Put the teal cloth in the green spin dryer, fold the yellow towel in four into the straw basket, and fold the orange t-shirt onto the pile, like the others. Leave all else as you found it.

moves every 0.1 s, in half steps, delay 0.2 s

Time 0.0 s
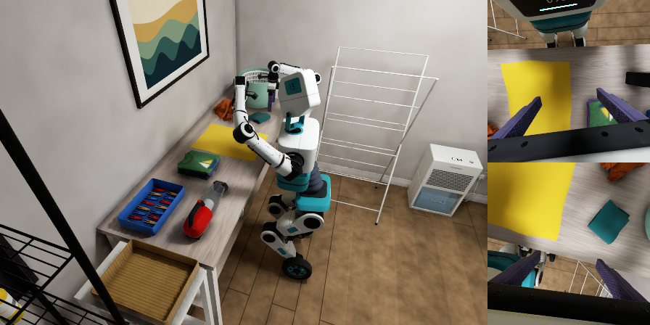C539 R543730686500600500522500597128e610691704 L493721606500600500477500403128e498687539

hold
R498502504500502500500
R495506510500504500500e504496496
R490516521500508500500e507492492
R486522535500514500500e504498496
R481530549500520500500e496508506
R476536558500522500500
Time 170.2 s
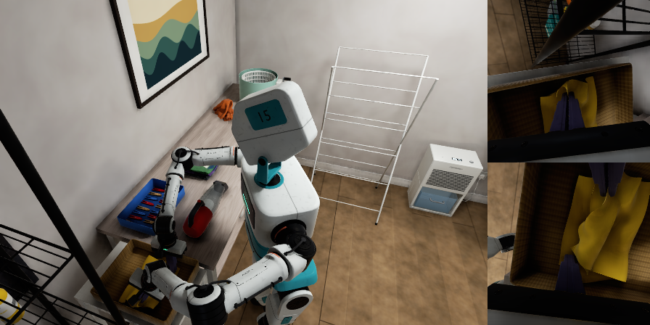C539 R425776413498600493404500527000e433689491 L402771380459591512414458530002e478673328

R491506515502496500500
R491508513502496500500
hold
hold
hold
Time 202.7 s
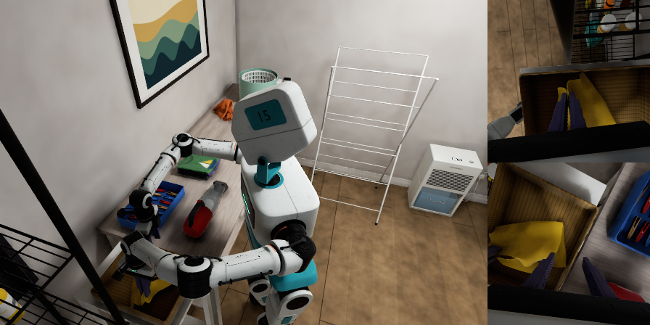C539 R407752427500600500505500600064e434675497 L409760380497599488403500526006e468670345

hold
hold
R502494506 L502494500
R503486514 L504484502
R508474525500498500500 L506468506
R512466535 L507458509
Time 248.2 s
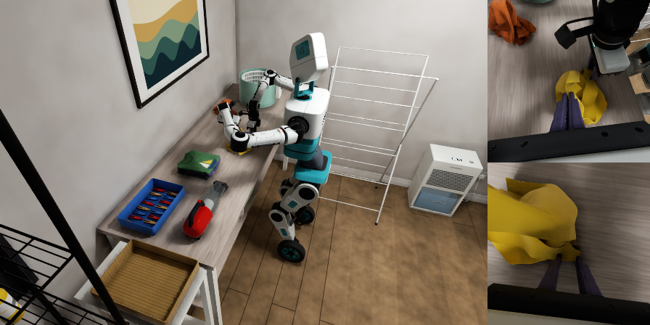C539 R512777650500600500534500594032e540692717 L482748636518587546594499465002e492696533

R500502500
hold
R500502500
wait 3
R500504500
hold
R500504500
hold
R500506500
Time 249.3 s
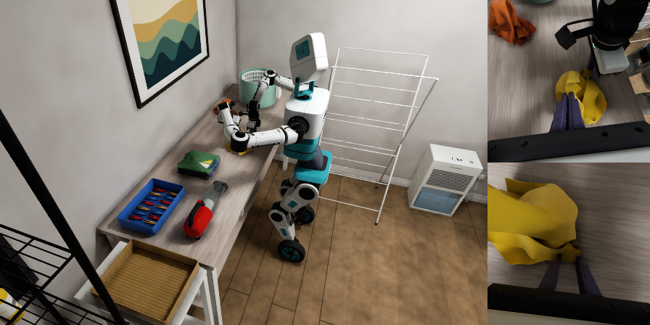C539 R512777649500600500534501594032e540692717 L482748636518587546594499465002e492696533

R500506502500500498492
hold
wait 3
R500506500
R500506500502500500494
hold
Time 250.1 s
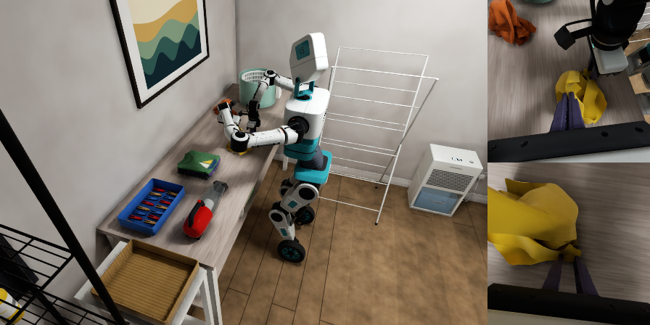C539 R512777649500600499534501594024e540693717 L482748636518587546594499465002e492696533

R500506502
hold
R500506502500500498493
hold
R500506500500500500500
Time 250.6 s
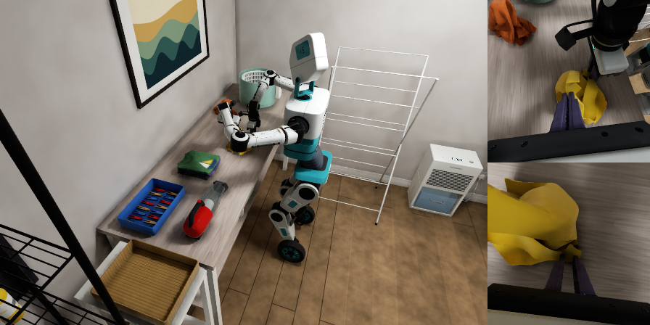C539 R512777649500600500534500594012e540693717 L482748636518587546594499465002e492696533

hold
R500506502500500500495
hold
R500506500500500500503
hold
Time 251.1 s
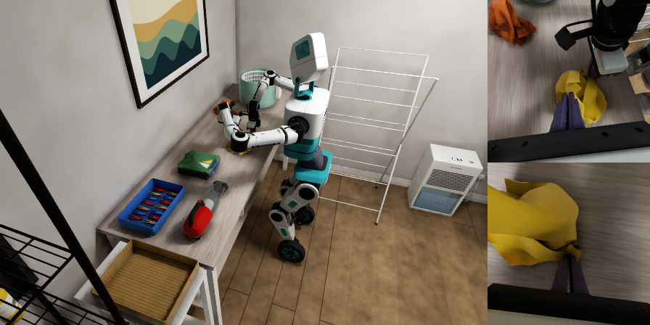C539 R512777649500600500534500594005e540693717 L482748636518587546594499465002e492696533

R500506502500500498495
hold
R500508500
R500508500
hold
R500506500
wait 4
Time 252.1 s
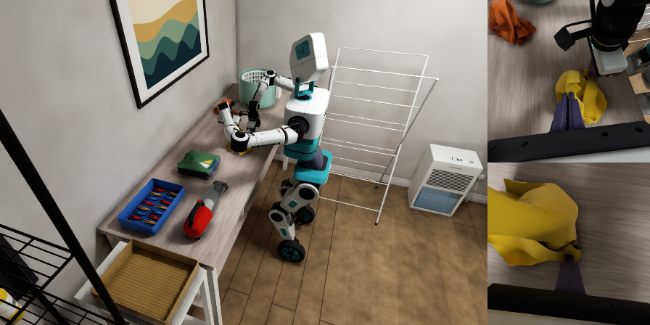C539 R512777650500600500534500594000e540693717 L482748636518587546594499465002e492696533

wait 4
R502506502
R507506509
R513504515
R517504519
R517506521
R519506521
R518506523
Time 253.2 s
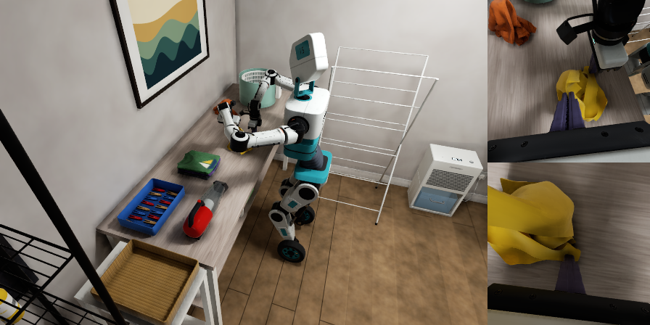C539 R515777653500600499534501594000e543693721 L482748636518587546594499465002e492696533

R518506523
R518506523
R521506521
R521506521
R518506523
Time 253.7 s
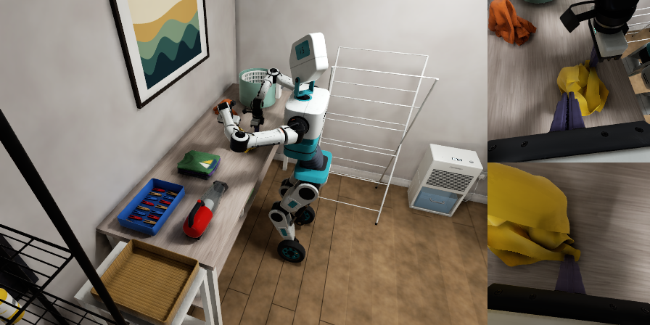C539 R519777658500600499534501594000e547693726 L482748636518587546594499465002e492696533

R518506523
R518506523
R518506523
R520506523
R521506521
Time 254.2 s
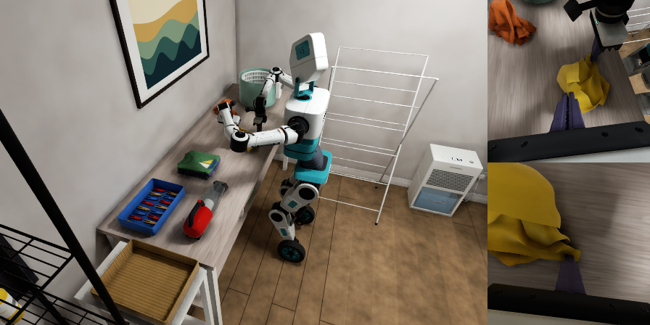C539 R524777664500600499534501594000e552693732 L482748636518587546594499465002e492696533

R521506521
R519506521
R517506521
R513506517
hold
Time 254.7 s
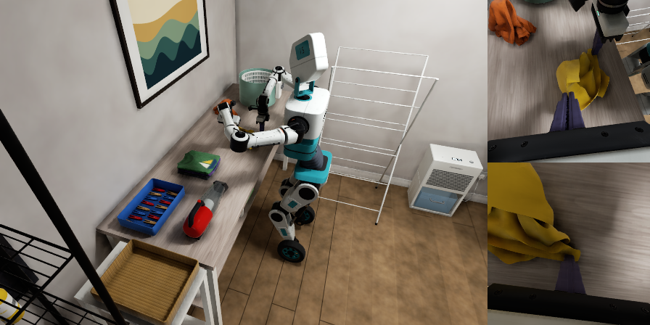C539 R528777669500600499534501594000e557693736 L482748636518587546594499465002e492696533

hold
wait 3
R502496502502502498500
R502488502502506498500
R500480500500508500500
R500480498500506500500
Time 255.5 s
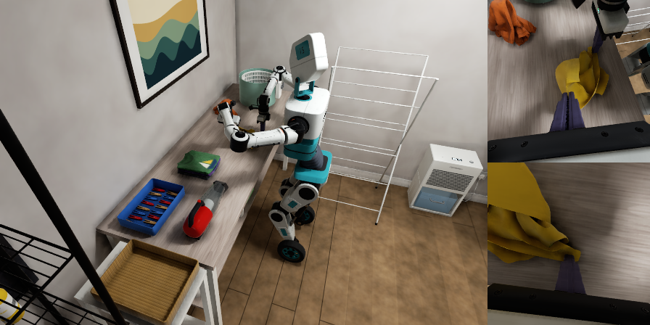C539 R529777670500600500535500594000e558692737 L482748636518587546594499465002e492696533

R498488500
R498496500
hold
hold
R498500498500502500514
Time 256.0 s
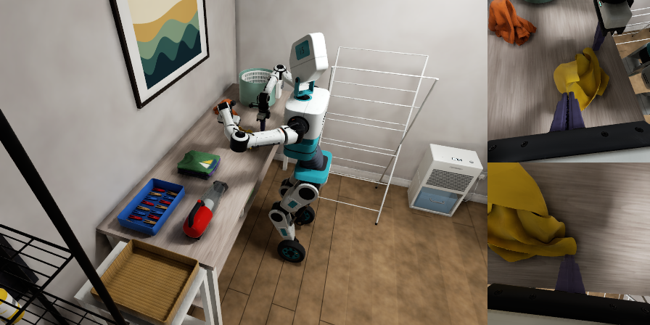C539 R529773670500600500539500592000e558691737 L482748636518587546594499465002e492696533

R496500494500502500530
R495498492
R493496489500500500540
R493496487500500500530
R493498489500500502520
R493498491
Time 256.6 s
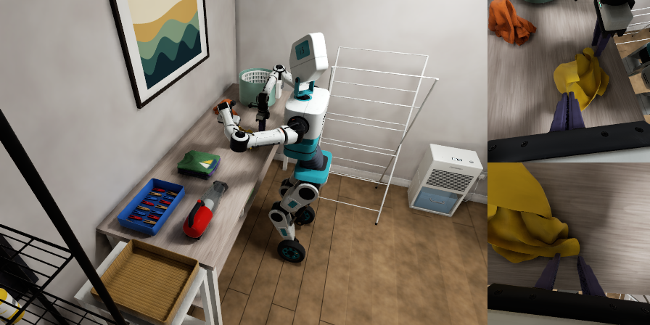C539 R527773667501600500540499592058e556690735 L482748636518587546594499465002e492696533

R495498492500500500500
hold
hold
hold
hold
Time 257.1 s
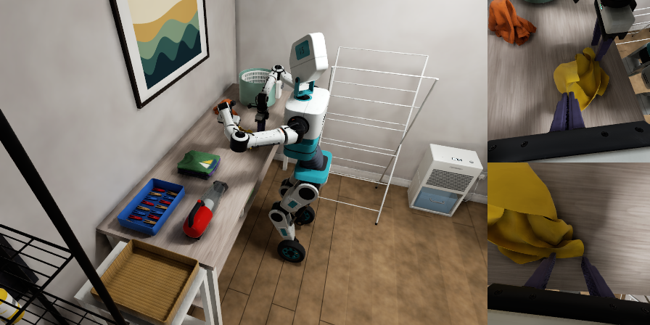C539 R526772666500600500540500592060e555690733 L482748636518587546594499465002e492696533

R500496506500490500503
R497490510500478500496
R497486514500472500500
R497486514500468500494
R499486514500466500500
R499486516500468500500e515492511
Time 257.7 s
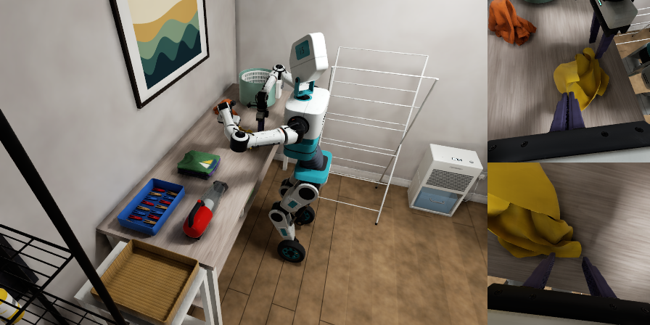C539 R526770668500600500521500598054e557690735 L482748636518587546594499465002e492696533

R497486514500468500500e513490509
R497488512500468500497
R497494508500468500507
R496500504500468500500
R496502502500468500500
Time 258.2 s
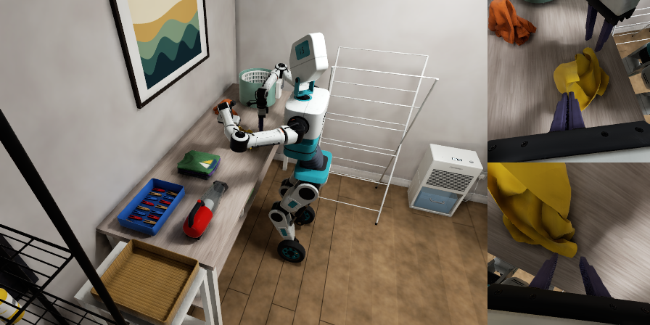C539 R525767672500600500487500599051e560689738 L482748636518587546594499465002e492696533

R496502502500466500500
R496502504500466500500
R496502504500468500497
R496500504500468500500
R496500502500468500496
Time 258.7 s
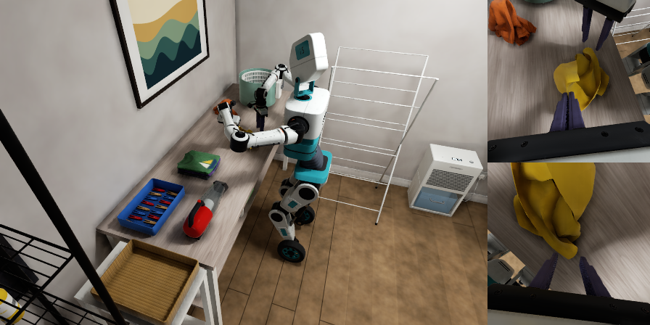C539 R524767673500600500456500590051e560690738 L482748636518587546594499465002e492696533

R496502502500468500506e498498498
R496502502500468500500
R496500504500468500500
R496500504500468500500
R496502504500468500500
